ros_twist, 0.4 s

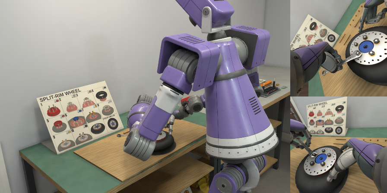R 375 -56 59, 2 65 -76, 100 -1 2, 73, tips 21 -15 121, 15 102 125, 6 43 74, -10 40 66. L 402 110 92, 9 19 -98, -93 38 -1, 8, tips 14 -34 124, 23 -57 125, 6 -58 125, -10 -43 55. Base. Camera -591 967 709, 69 -65 -31, -70 -71 -5

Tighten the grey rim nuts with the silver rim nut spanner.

right_twist: {linear: {x: 0.000, y: 0.000, z: 0.000}, angular: {x: 0.00, y: 0.00, z: 0.00}}
right_gripper: {position: 0.058}
right_thumb: {thumb_x: 0.000, thumb_y: 0.000, thumb_z: 0.000}
right_index: {index_x: 0.000, index_y: 0.000, index_z: 0.000}
right_middle: {middle_x: 0.000, middle_y: 0.000, middle_z: 0.000}
right_ring: {ring_x: 0.000, ring_y: 0.000, ring_z: 0.000}
left_twist: {linear: {x: 0.037, y: -0.023, z: -0.001}, angular: {x: 0.00, y: 0.00, z: -0.58}}
left_gripper: {position: 0.000}
left_thumb: {thumb_x: 0.000, thumb_y: 0.000, thumb_z: 0.000}
left_index: {index_x: 0.000, index_y: 0.000, index_z: 0.000}
left_middle: {middle_x: 0.000, middle_y: 0.000, middle_z: 0.000}
left_ring: {ring_x: 0.000, ring_y: 0.000, ring_z: 0.000}
cmd_vel: {linear: {x: 0.000, y: 0.000}, angular: {z: 0.000}}
